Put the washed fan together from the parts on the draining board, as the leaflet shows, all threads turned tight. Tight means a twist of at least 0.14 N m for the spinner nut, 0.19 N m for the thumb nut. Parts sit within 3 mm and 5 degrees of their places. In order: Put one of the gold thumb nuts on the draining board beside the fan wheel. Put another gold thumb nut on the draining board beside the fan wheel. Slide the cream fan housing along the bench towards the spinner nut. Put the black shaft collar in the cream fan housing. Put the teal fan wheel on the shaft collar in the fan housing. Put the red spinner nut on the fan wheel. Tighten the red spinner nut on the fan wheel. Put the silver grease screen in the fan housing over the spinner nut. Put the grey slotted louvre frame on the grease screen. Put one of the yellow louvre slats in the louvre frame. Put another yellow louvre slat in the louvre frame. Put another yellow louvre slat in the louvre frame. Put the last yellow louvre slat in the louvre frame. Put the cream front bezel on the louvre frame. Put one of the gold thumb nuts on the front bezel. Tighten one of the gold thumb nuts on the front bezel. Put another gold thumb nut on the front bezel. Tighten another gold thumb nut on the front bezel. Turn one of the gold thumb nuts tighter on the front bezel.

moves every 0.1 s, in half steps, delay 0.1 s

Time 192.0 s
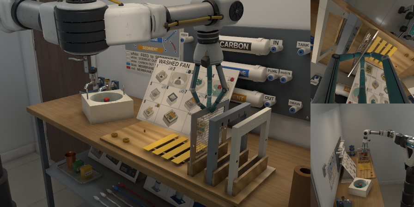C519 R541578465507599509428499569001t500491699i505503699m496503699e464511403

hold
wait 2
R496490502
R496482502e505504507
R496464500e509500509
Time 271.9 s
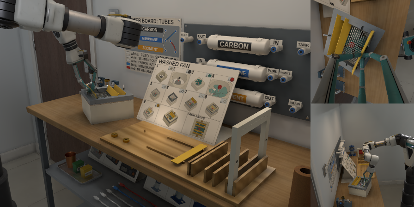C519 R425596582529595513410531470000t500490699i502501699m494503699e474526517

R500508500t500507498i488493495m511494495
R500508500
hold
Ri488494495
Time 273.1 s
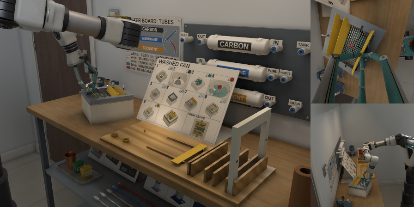C519 R425598582529595513410531470000t500489699i502501700m494502699e474527517

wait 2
Rt500504499i494497498m505497498
Rt500500499i500500501m501500500
Rt500499500i501501500m499501500
Rt500499500i501501500m498501500
Rt500499500i502502499m498502500
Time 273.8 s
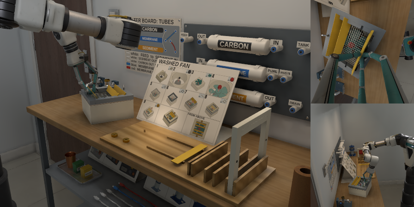C519 R425598582529595513410531470002t500487699i503501700m493502700e474527517

Rt500498500i503502500m498502500
Rt500491500i512508500m491507500
Rt500492500i515510500m489508500
Rt500496500i516511500m489509500
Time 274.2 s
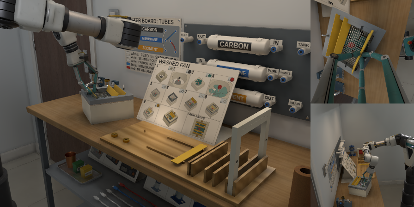C519 R425598582529595513410531470009t500483699i506502699m491503699e474527517

Rt500502500i514510501m492508501
Ri510508502m495506502
Rt500502500
Ri505506503
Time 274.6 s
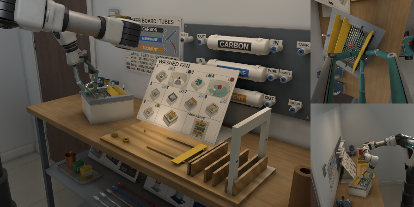C519 R425598582529595513410531470028t500481699i519510697m482510698e474527517

Rm498504502
R496500498i504505503
R492496495i503505503m499503502
R488488495i503505504
R485478492i502505503m500502501
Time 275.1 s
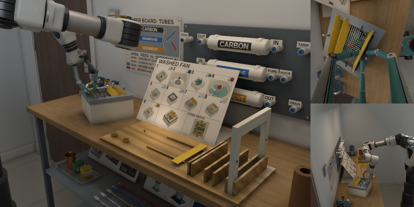C519 R425597582528595513410531470029t500482699i519511699m481511700e474526517

R487470493i501503502m502499500
R488464495i497498499m503497499
R492470497i495495498m503497499
R496480498
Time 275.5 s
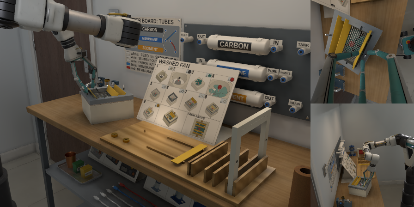C519 R423593581528595513410531470028t500482699i519513701m483511700e473525518

hold
Rm500499500
hold
hold
R507490491
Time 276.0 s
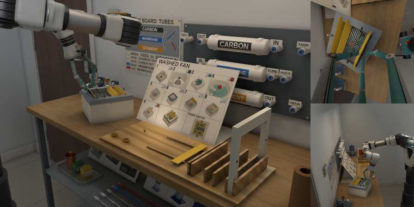C519 R423591581529595513410531470025t500482699i516510700m484509700e473524518

R520484476500502502500t500497501i502501500m497502500
R549474446501506506500t500491501i507504500m493504500
R578470417503510510500t500489500i510505500m490506500
R607470390503516512500
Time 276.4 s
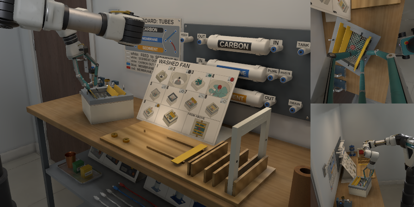C519 R428589576527595513409530472036t500475700i521512700m479512700e477523514

R623472373503518514500
R629478366503522514500t500499500e552444270
R629482366503524514500
R629488366503528514500
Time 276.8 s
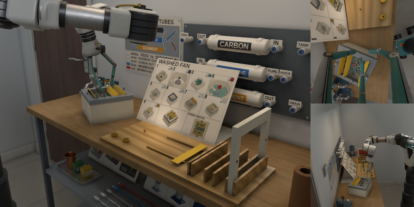C519 R449585555520597513404522482048t500470699i526515700m473515700e488517482

R629496368503532514500
R631508368503540514500
R633518372505546515500
R635532376504552517500
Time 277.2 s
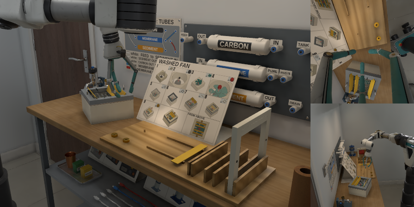C519 R471585533514598511401514502048t500470700i526515700m473515700e487506445

R638544381504556517500
R638554385504558517500e452458411
R640562387504558518500e462472436
R638564385502556518500e474488457
